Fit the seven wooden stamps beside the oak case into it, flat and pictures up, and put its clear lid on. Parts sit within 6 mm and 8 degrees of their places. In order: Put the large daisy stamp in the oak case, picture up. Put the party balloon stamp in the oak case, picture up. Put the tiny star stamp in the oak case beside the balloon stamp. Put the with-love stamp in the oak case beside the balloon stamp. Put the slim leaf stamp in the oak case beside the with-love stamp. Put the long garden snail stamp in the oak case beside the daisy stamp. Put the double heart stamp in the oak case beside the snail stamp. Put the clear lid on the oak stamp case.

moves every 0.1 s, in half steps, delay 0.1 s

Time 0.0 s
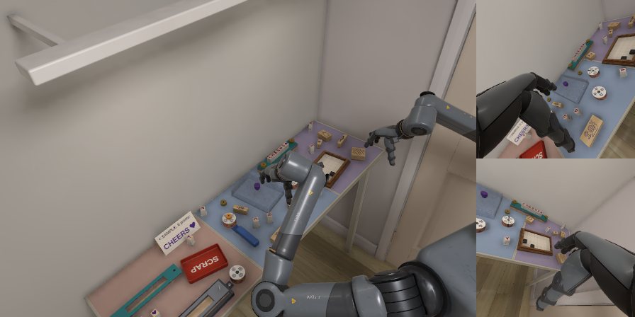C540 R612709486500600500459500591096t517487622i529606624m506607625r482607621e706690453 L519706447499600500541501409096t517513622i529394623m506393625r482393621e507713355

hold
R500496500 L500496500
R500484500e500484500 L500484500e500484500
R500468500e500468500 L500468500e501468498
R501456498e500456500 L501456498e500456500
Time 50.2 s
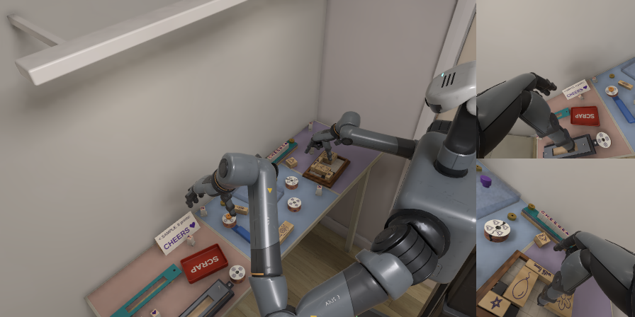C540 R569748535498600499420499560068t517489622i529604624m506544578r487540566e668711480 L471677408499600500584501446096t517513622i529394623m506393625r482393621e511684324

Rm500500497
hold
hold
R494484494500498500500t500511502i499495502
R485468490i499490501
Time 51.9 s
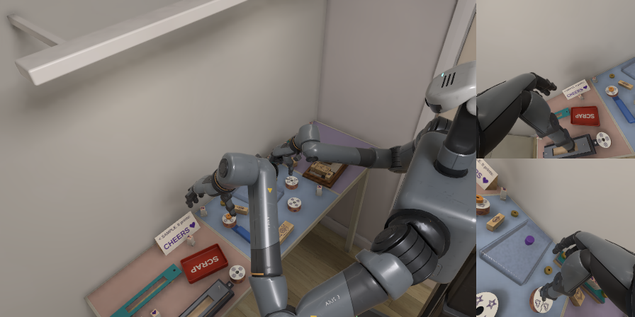C540 R520740502500600499415500553050t517501624i528592626m506544575r487540566e627717485 L471677408499600500584501446096t517513622i529394623m506393625r482393621e511684324

R409498440501494502500
R411500439501494502500
R411502439500494500500
R411504439500496500500e418478479
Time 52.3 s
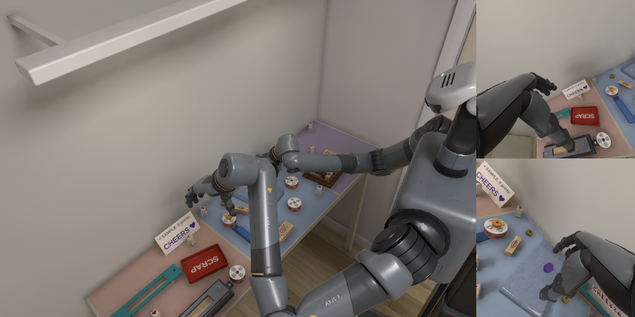C540 R500740489500600500413500549052t517500624i528593625m506544575r487540566e609715481 L471677408499600500584501446096t517513622i529394623m506393625r482393621e511684324

R415512443500496500500
R426524449501496502500
R445540463501496502500
R463550477
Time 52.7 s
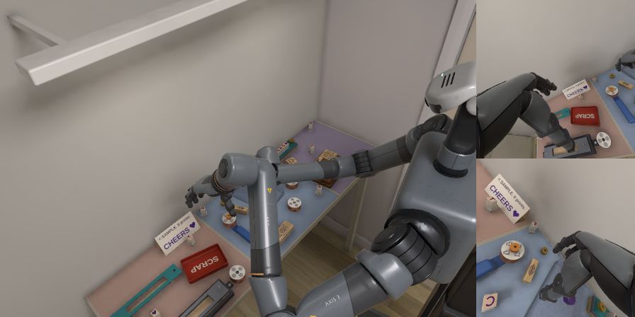C540 R484746477501600500411500546052t517500624i528593625m506544575r487540566e594711475 L470677408499600500584501446096t517513622i529394623m506393625r482393621e511684324

R482552490
R496546498e501502502
R503530501e506500510
hold
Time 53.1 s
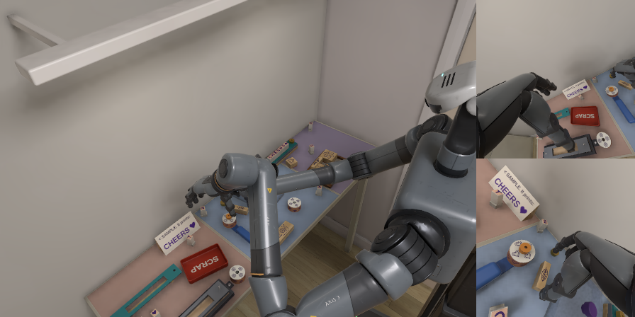C540 R481755476500600500411500546052t517500624i528593625m506544575r487540566e593710474 L471677408499600500584501446096t517513622i529394623m506393625r482393621e511685324

R501500502
hold
R500502500t500503500i500498500
R503510498t500505500i500496500
R506520499t500505500
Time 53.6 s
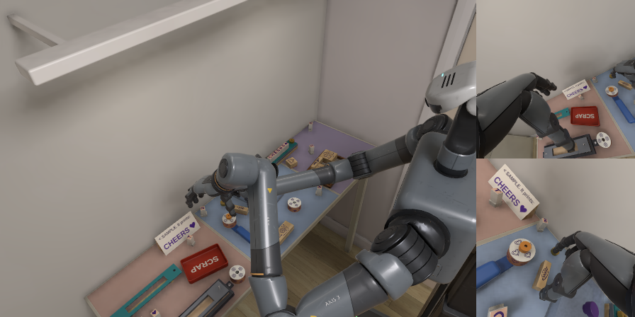C540 R481755476500600500411500546050t517501624i528592625m506544575r487540566e593711474 L471677408499600500584501446096t517513622i529394623m506393625r482393621e511685324

R504526500t500505500i500496500
R502528499t500504500i500496500
R502522499t500504500i500496500
R502512499t500504500i500496500
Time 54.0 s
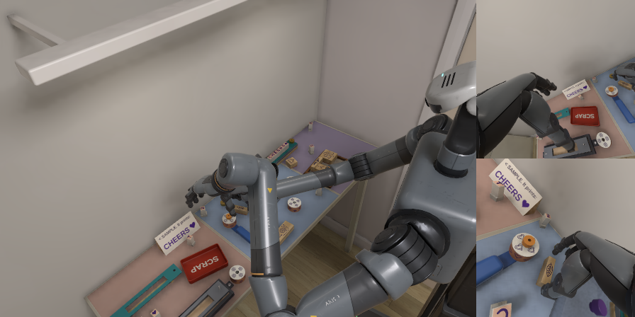C540 R482761475500600500411500546042t517507624i527586625m506544575r487540566e594712473 L471677408499600500584501446096t517513622i529394623m506393625r482393621e511685324

Ri500496500
Rt500503500i500496500
R501500502i500496500
Rt500501500i500498500
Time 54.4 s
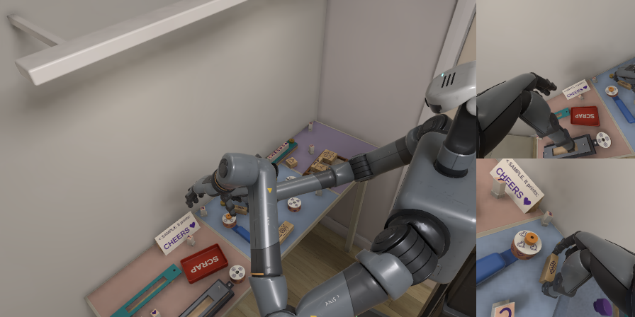C540 R482762475500600500411500546037t517510624i527583625m506544575r487540566e594712472 L471677408499600500584501446096t517513622i529394623m506393625r482393621e511685324

Rt500506500i499493499m500500498r500500498
R500498500t500512500i499488499m500500497r500500497
R500488500t501512499m500500497r500500497
R500474500t501514499i499487499m500500497r500500497
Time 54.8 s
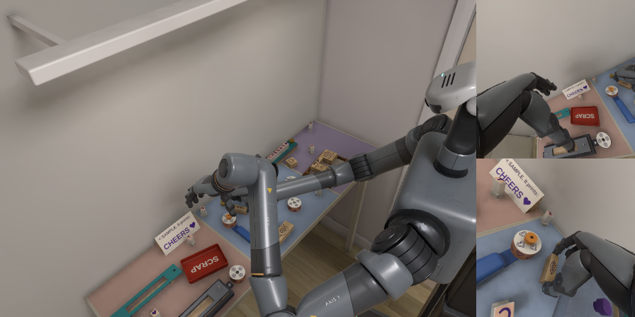C540 R482761475500600500411500546035t516511624i527581625m506544572r487540564e594712473 L471677408499600500584501446096t517513622i529394623m506393625r482393621e511685324

R500460500t502514499m500500497r500500497
R502450499t502513499i499486498m500500497r500500497
R505442501m500500497r500500497
R514436508499502498500
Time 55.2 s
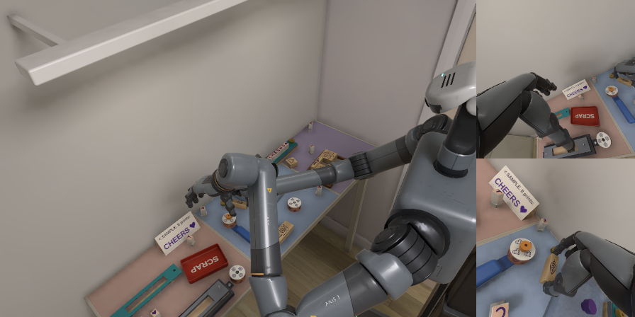C540 R483751476500600500411500546035t516511624i527581625m506544569r487540560e594711475 L471677408499600500584501446096t517513622i529394623m506393625r482393621e511685324

R538442522499506498500m500500497r500501497
R564454534500508500500
R581474543500508500500t503514499m500500497e569518534
R589486549500508500500r500501499
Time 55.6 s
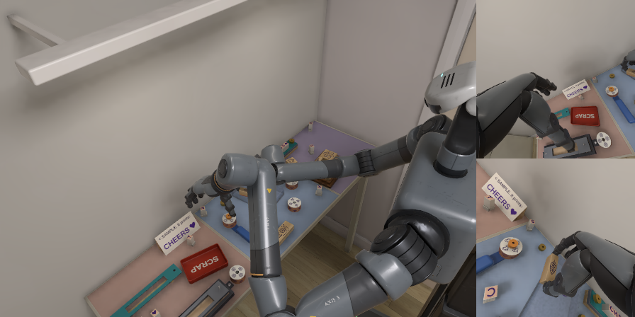C540 R495741482500600500414500550035t516511624i527581625m506544565r487541557e604713480 L470677408499600500584501446096t517513622i529394623m506393625r482393621e511685324

R591496551499508498500
R590500549499510498500
R590502549500510500500
R591502551502510499500
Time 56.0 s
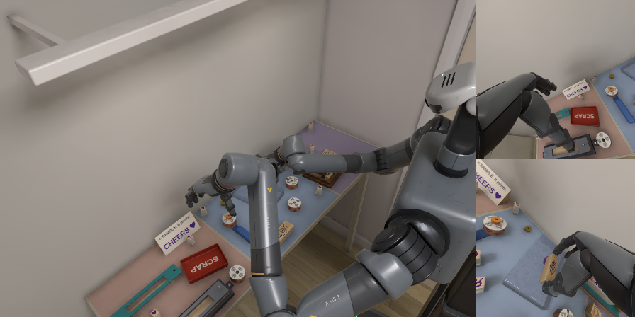C540 R515740494499600500417499556035t516511624i527581625m506544564r487542557e622717484 L470677408499600500584501446096t517513622i529394623m506393625r482393621e511685324

R591500551501510497500
R591500551499510498500
R590502549499510498500
R590500549500510500500e584488501
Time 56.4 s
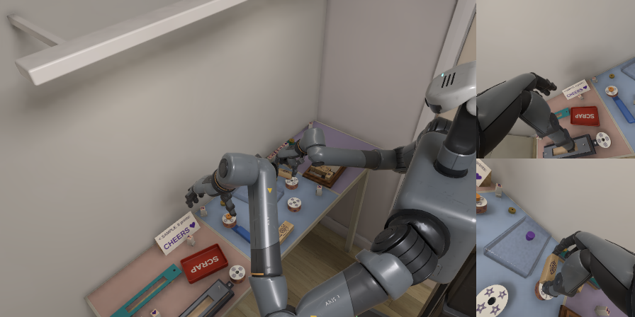C540 R535740505500600500422500562035t516511624i527581625m506544564r487542557e641717485 L471677408499600500584501446096t517513622i529394623m506393625r482393621e511685324

R588500548500510500500
R586502547500508500500
R579506544501508497500
R570510540501506497500
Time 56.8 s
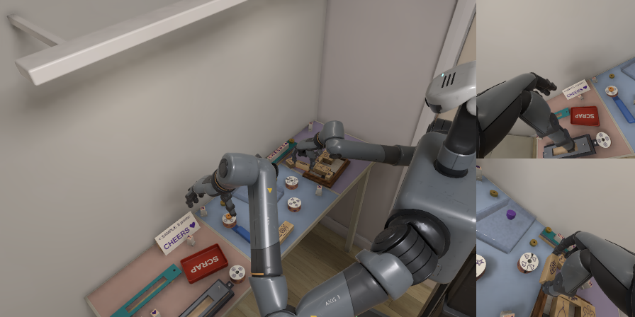C540 R554740515500600500426500567035t516511624i527581625m506544564r487542557e658714483 L471677408499600500584501446096t517513622i529394623m506393625r482393621e511685324

R556516532500506500500
R545524525500504500500
R527530514
R511530507500502500500
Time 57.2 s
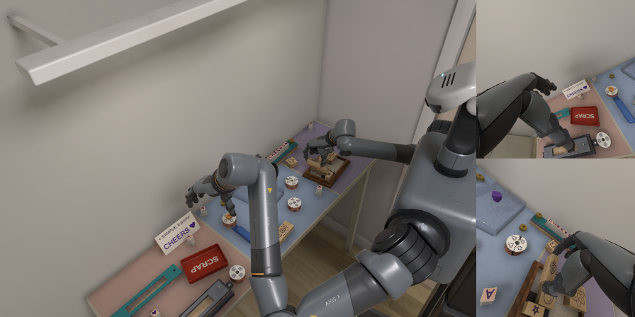C540 R564745521500600500428500569035t516511624i527581625m506544564r487542557e667712480 L471677408499600500584501446096t517513622i529394623m506393625r482393621e511685324

R503520501
hold
R500500500
hold
R500500500
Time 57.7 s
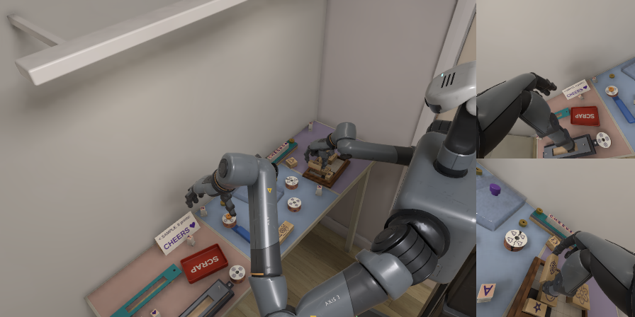C540 R564748521500600500429500570035t516511624i527581625m506544564r487542557e667713479 L471677408499600500584501446096t517513622i529394623m506393625r482393621e511685324

R502508499502502499500
R503514498503504498500
R502514499
R502514499
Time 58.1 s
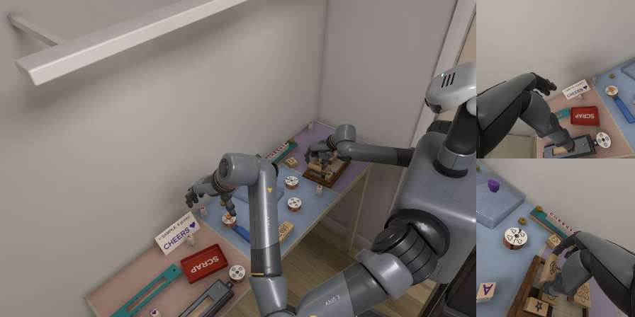C540 R565750521501600501430500571035t516511624i527581625m506544564r487542557e667713478 L471677408499600500584501446096t517513622i529394623m506393625r482393621e511685324

R502514499
R500514500
R500516500
R500520500
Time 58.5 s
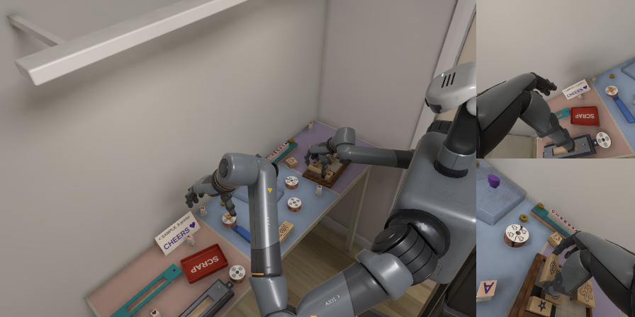C540 R565753521501600501430500571035t516511624i527581625m506544564r487542557e667714477 L471677408499600500584501446096t517513622i529394623m506393625r482393621e511685324

R500522500
R500520500
R502512499
R500506500
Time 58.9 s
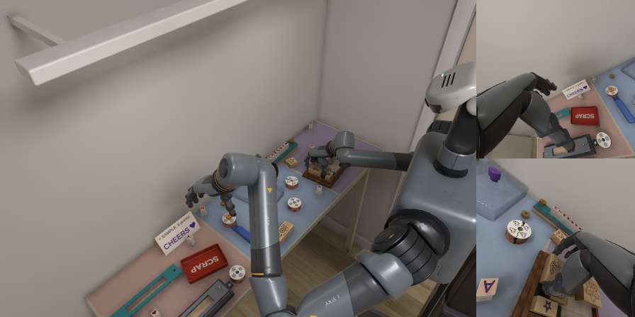C540 R565757521501600501430500571035t516511624i527581625m506544564r486542557e667715476 L471677408499600500584501446096t517513622i529394623m506393625r482393621e511685324

hold
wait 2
R500500500t501507500i499493500
Rt500501500i500499500
Rt500499500i500501500
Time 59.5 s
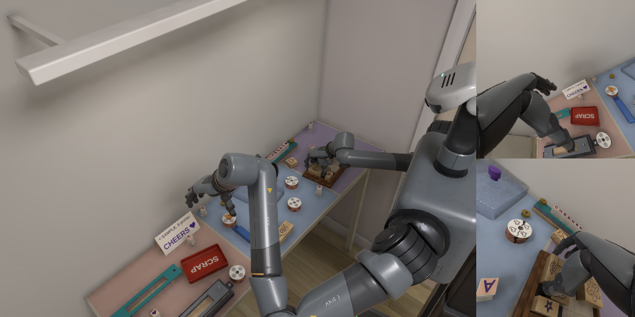C540 R565758521501600501430500571036t516510624i527581625m506544564r487542557e667715475 L471677408499600500584501446096t517513622i529394623m506393625r482393621e511685324

Rt500498500i500501500
R502496499t500498500i500502500
R502490499t500497500i500503500
R500480500
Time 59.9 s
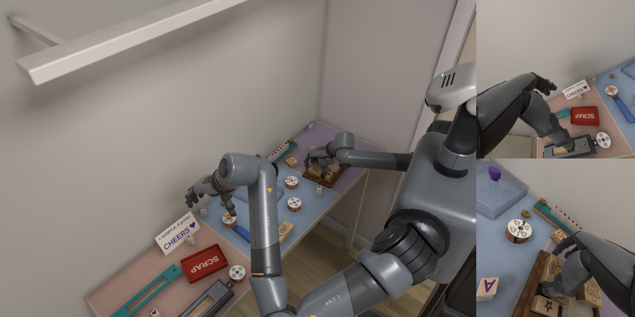C540 R565757521501600501430500571040t516508624i527584625m506544564r487542557e667715476 L471677408499600500584501446096t517513622i529394623m506393625r482393621e511685324

R500468500i500503500m500499504r500499503
R500458500m500500506r500498506
R500458500t501500500m500499507r500498506e502488515
R500474500m500500506r500499506
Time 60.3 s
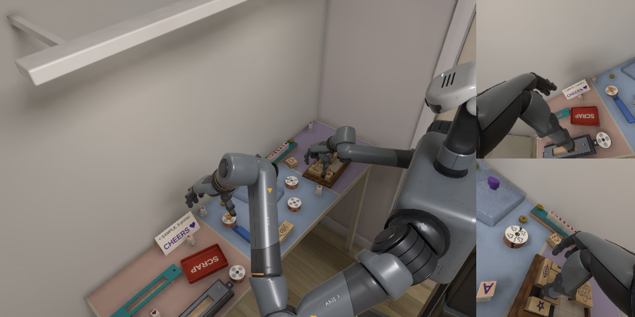C540 R565749521501600501430499571043t516506624i527587625m506543570r487540562e667713478 L471677408499600500584501446096t517513622i529394623m506393625r482393621e511684324

R500490500m500500504r500500504
Rm500501503r500500503
hold
hold
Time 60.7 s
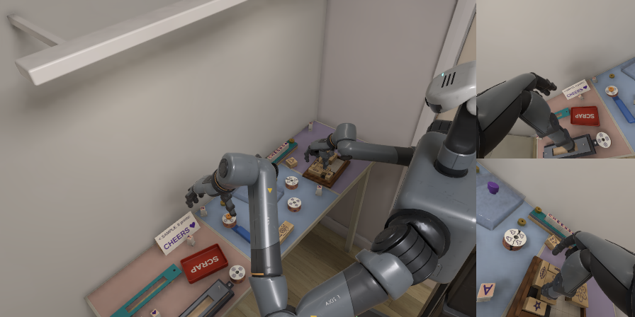C540 R565748521501600501430500571043t517506624i527587625m506544575r487540566e667712479 L471677408499600500584501446096t517513622i529394623m506393625r482393621e511684324

Rt500498500i500503500m500500504
Rt500492500i501509500m500505522
Rt500486499i501514499m500529543
Rt500484498i501513499m500552542
Rm500552525
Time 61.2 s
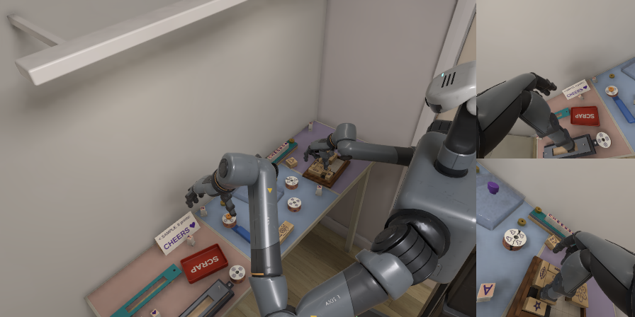C540 R565748521501600501430500571066t517496624i528598625m506559610r487540566e667712479 L471677408499600500584501446096t517513622i529394623m506393625r482393621e511684324

Rt500494499i501505499m500536507
Rm500517500
hold
hold
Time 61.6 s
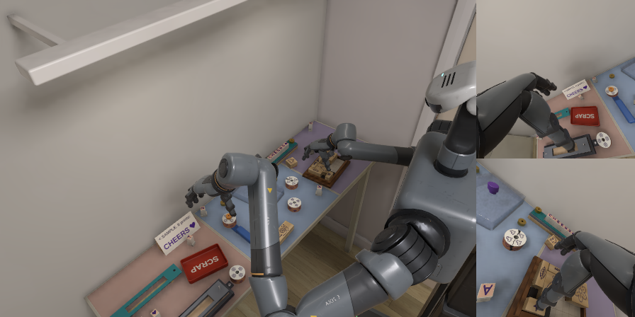C540 R565748521501600501430500571096t517487622i529606624m506606625r487540566e667712479 L471677408499600500584501446096t517513622i529394623m506393625r482393621e511684324

hold
R496486493t500506501i500499500m500499500 L499500482500496500500
R491472484t500513502i499494501m500493500 L498500464500492500500
R484468470t500517501i499489501m500488500 L497500448500490500500e517486450
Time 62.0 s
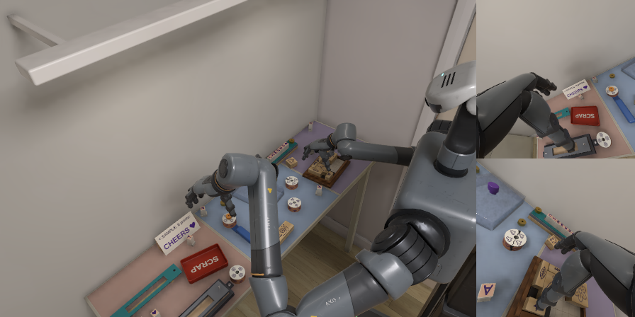C540 R564746520501600501430500571096t517491623i529604624m506606624r487540566e666712479 L470677406499600500585501448096t517513622i529394623m506393625r482393621e512685322

R476474456500498500500t500514500i499486500m500488500 L496500438500488500500e523480437
R466482443t500511500i499488500m500488500 L497498428500484500500
R460488433500498500500t500505500i499490500m500488500 L496498419500478500500
R455494424500496500500t500506500i500498500m500498500 L495500408499474498500e542496441
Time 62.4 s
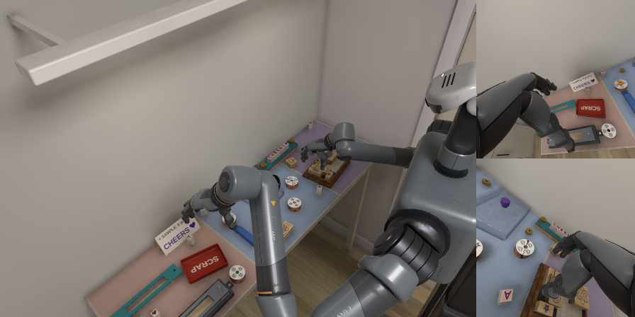C540 R558741509501600501429499571065t517508623i527588625m506590624r487540566e660715479 L470677391499600500590501457096t517513622i529394623m506393625r482393621e518683309

R450498416t500501500i500496500m500495500 L492500400499472498500e549488434
R448500412500496500500 L495500396498472501500e551496444
R448500412 L495500396498472501500e553494448
R448500412498496501500 L494500404499474498500e550498454
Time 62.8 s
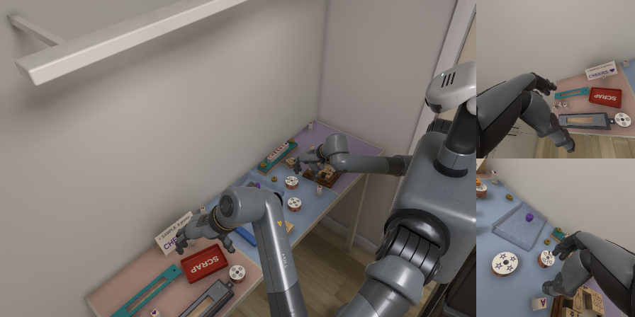C540 R547740491500600502427499569057t517510624i527584625m506584625r487540566e649720477 L468677369499600500597501477096t517513622i529394623m506393625r482393621e530682296

R448500412498496501500 L495500412499476498500e544498465
R449502414 L495502424497482499500e540498469
R448502412500496500500 L495500436498486501500e532502479
R448502412 L498500462
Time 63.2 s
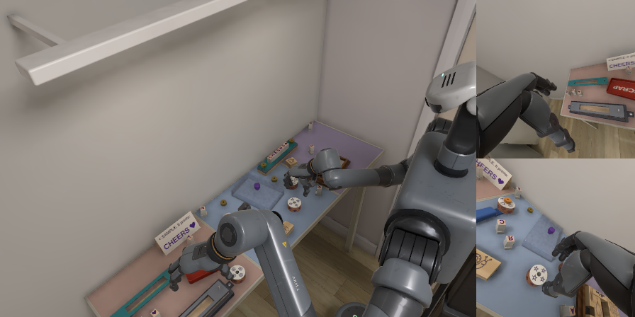C540 R536740472500600501426499567057t517510624i527583625m506584625r487540566e634724473 L467677351499600500600501493096t517513622i529394623m506393625r482393621e539682290

R449500414498496501500 L499500487
R449502414497496499500e434504471
R450508416497496499500
R454518422
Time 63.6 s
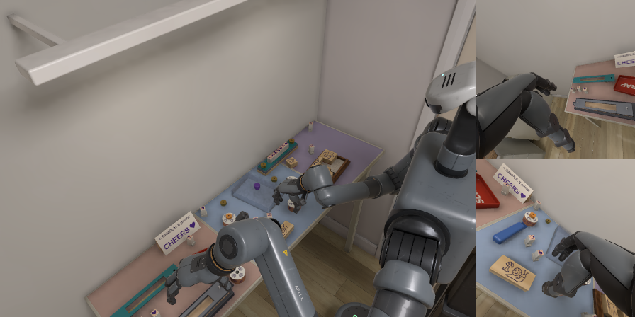C540 R524740452500600501424500565057t517510624i527583625m506583625r487540566e619726466 L467677348499600500600501495096t517513622i529394623m506393625r482393621e539683290

R459528431501498502500e452490493
R471538450501498502500e467488508
R482548473498498501500e490496499
R493550488e506502494
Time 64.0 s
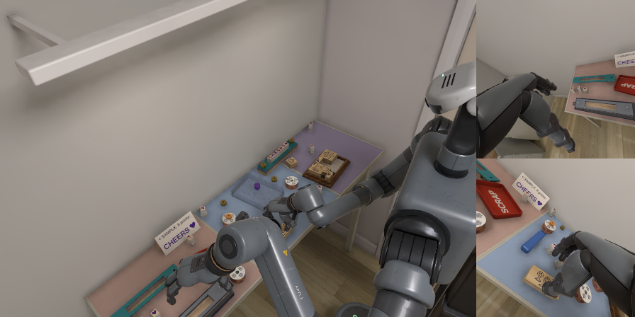C540 R516748439500600501423499564057t517510624i527583625m506583625r487540566e612724464 L467677348499600500600501495096t517513622i529394623m506393625r482393621e539683290

R501544497e511504498
R501524502
R500508500
hold
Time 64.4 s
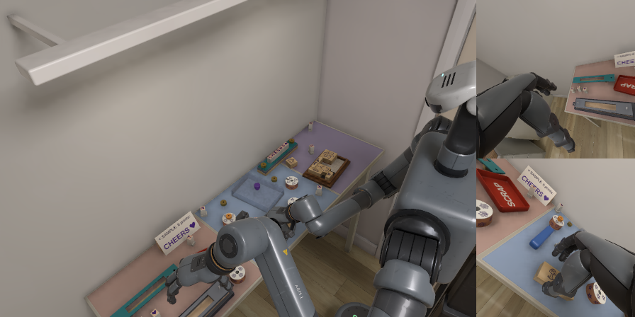C540 R516755438500600500423500564057t517510624i527583625m506583625r487540566e613725464 L467677348499600500600501495096t517513622i529394623m506393625r482393621e539683290

hold
R503506501t500502500i500497500m500497500
R505516501t500504500i500495500m500495500
R504524502t500504500i500495500m500495500
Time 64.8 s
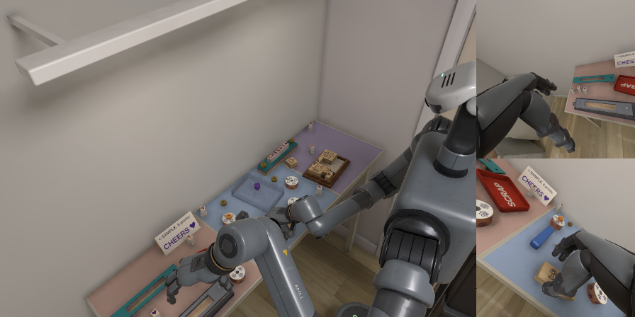C540 R516756438500600500423500564054t517511624i527582625m506582625r487540566e614725464 L467677348499600500600501495096t517513622i529394623m506393625r482393621e539683290

R503526501t500504500i500495500m500495500
R501520502t500504500i500495500m500495500
R500512500t500504500i500495500m500495500
Rt500504500i500495500m500495500
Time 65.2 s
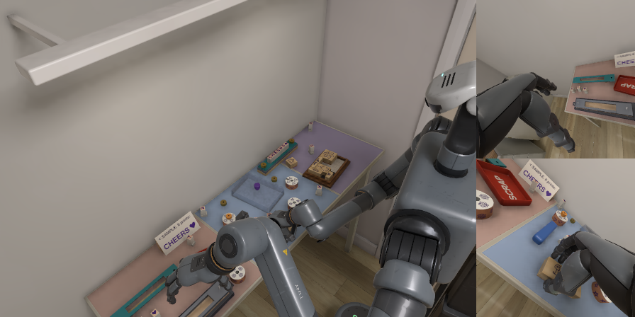C540 R516761438500600500423500563043t517516624i526575625m506575625r487540566e615725464 L467677348499600500600501495096t517513622i529394623m506393625r482393621e539683290

Rt500504500i500495500m500495500
Rt500504500i500495500m500495500
Rt500501500i500499500m500499500
Rt500506499i500498499m500498499r500500499
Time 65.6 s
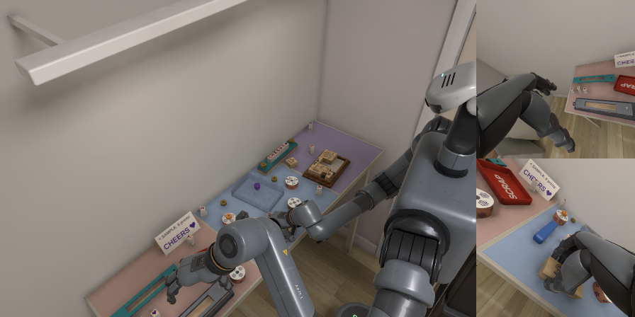C540 R516761438500600500423500563037t517518624i526571625m506571625r487540566e615725464 L467677348499600500600501495096t517513622i529394623m506393625r482393621e539683290

R500498500t501512498i500496499m500496498r500500497
R500486500t501514498i500494499m500495498
R500472500r500500497
R500458500t501513498i499492499m500493498r500500497
R501448502r500500497
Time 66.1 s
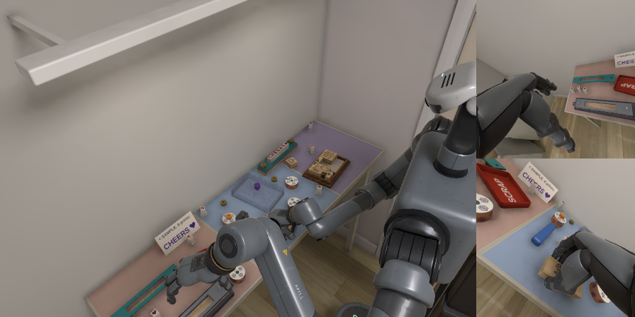C540 R516756438500600500423500564035t517520624i526571625m506571624r487540562e615725464 L467677348499600500600501495096t517513622i529394623m506393625r482393621e539683290

R505438509r500500497e490494511
R512434521
R529446545r500501497
R546462570
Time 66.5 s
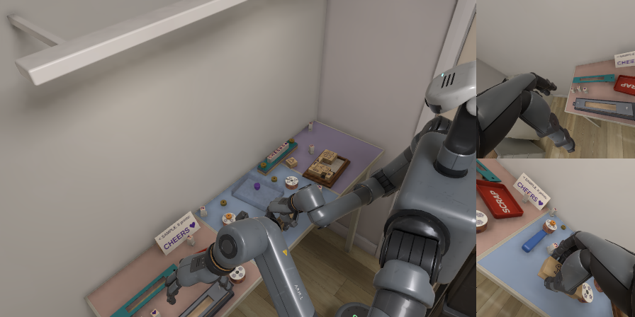C540 R519743443499600500423499564034t517520624i526570625m506571624r487540559e615724467 L467678348499600500600501495096t517513622i529394623m506393625r482393621e539683290

R556478583499498498500
R559488588r500501499e574492547
R562496589e582486545
R561500587e585482538
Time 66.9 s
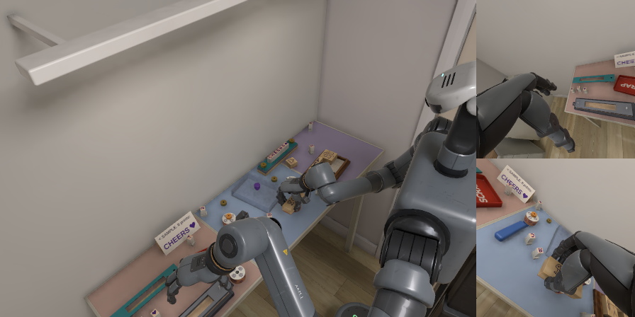C540 R532740462500600499422500563034t517520624i526570625m506571624r487542557e631723476 L467677348499600500600501495096t517513622i529394623m506393625r482393621e539683290

R561500587
R562500586
R564498585502498499500
R564498585
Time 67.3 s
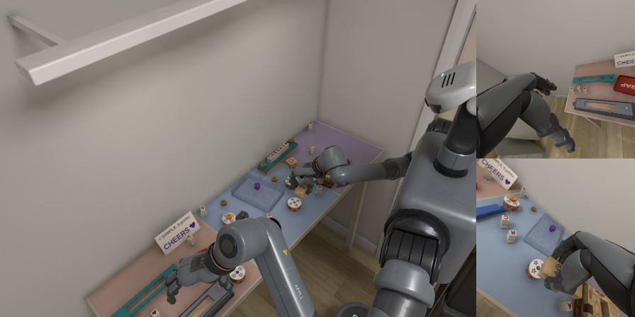C540 R546740482500600500422500562034t517520624i526570625m506571624r487542557e651717482 L467677348499600500600501495096t517513622i529394623m506393625r482393621e539683290

R566500584
R568500583
R568498580e583454502
R570500579500500500500
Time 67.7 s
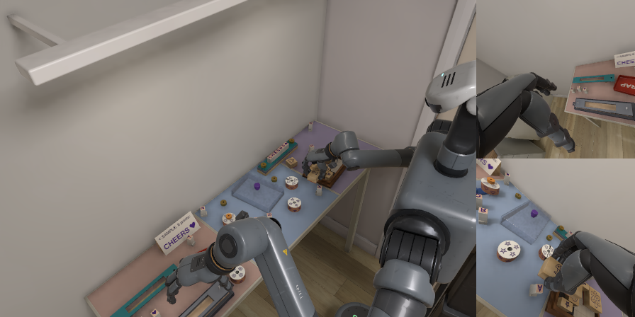C540 R561740500500600500421500562034t517520624i526570625m506571624r487542557e669708483 L467677348499600500600501495096t517513622i529394623m506393625r482393621e539683290

R570500579
R569500578
R563504572
R556508564
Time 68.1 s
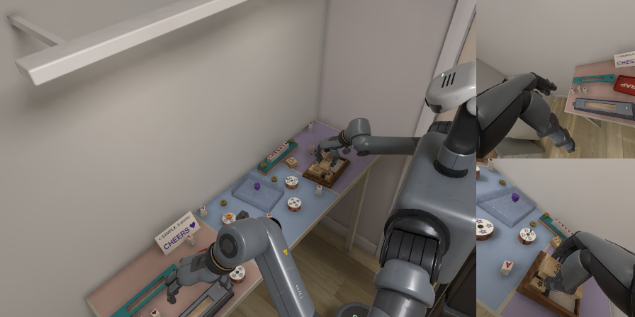C540 R576740517500600500421500562034t517520624i526570625m506571624r487542557e682699480 L467677348499600500600501495096t517513622i529394623m506393625r482393621e539683290

R546514554
R537522543
R522530526
R511532510
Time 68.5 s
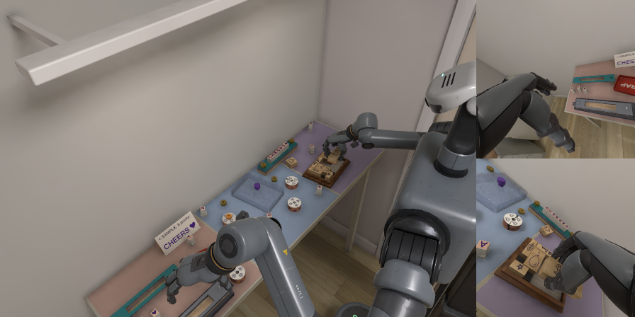C540 R584745526501600500421500562034t517520624i526570625m506571624r487542557e686697478 L467677348499600500600501495096t517513622i529394623m506393625r482393621e539683290

R504520502501498502500 L500500500
hold
hold
hold
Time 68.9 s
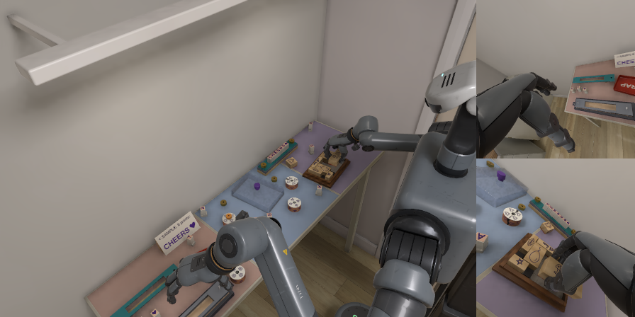C540 R585748526500600500421500561034t517520624i526570625m506571624r487542557e687697477 L467677348499600500600501495096t517513622i529394623m506393625r482393621e539683290

R499508498502502496500
R496514498504502495500
R497514499
R500512500
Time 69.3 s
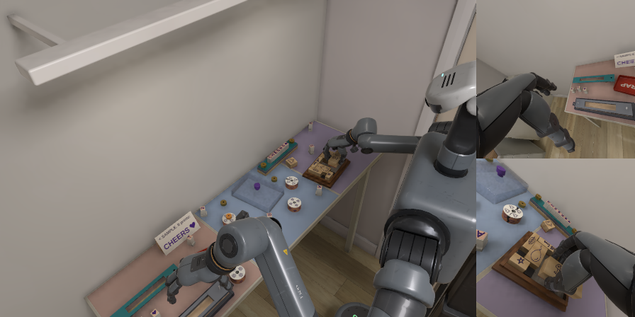C540 R584750526502600502421500562034t517520624i526570625m506571624r487542557e685698477 L467677348499600500600501495096t517513622i529394623m506393625r482393621e539683290

R502512499
R502514499
R500518500
R500522500
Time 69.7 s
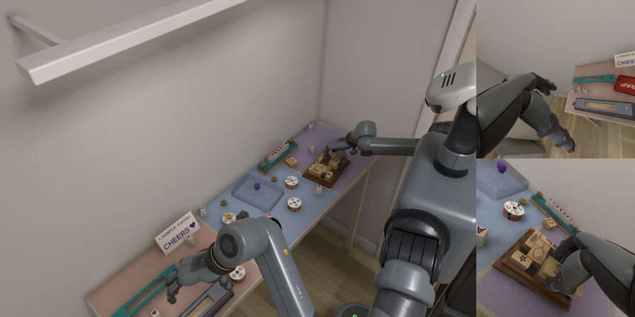C540 R584754526502600502421500562034t517520624i526570625m506571624r487542557e685700476 L467677348499600500600501495096t517513622i529394623m506393625r482393621e539683290

R500522500
R500520500
R500512500
R500504500
